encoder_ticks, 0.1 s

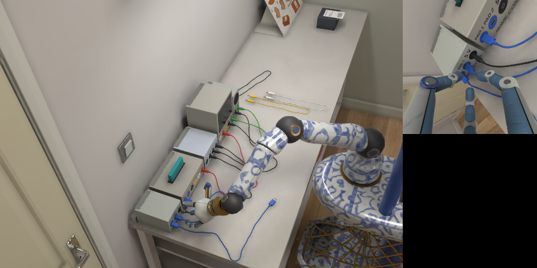R joints -28 62 44 71 84 -61 100, 609 453 909, 72 1 -69, -69 -1 -72, 30, tips 0 -23 146, 20 12 146, -20 12 147. Torso joints 512. Base. Camera 68 1230 2287, 35 -61 -71, -90 -43 -8
1734,2758,2548,2853,2999,1357,3189,30,0,-23,146,20,12,146,-20,12,147,512,0,0,2048

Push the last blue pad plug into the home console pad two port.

1733,2740,2551,2877,3005,1340,3208,27,0,-22,146,18,11,145,-17,10,146,512,0,0,2048
